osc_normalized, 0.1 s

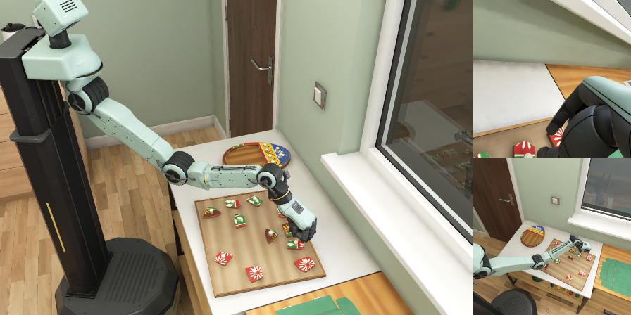R 843 -206 830, 0 0 -100, 88 -47 -1, 10, tips 20 35 149, 21 77 150, 8 52 89, -13 49 79. Base. Camera 762 -1345 2025, -10 79 -60, 99 11 -2

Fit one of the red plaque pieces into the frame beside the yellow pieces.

[0.029, -0.115, -0.007, 0.001, 0.000, 0.014, 0.83, 0.000, 0.000, 0.000, 0.000, 0.000, 0.000, 0.000, 0.000, 0.000, 0.000, 0.000, 0.000, 0.000, 0.000, 0.000]
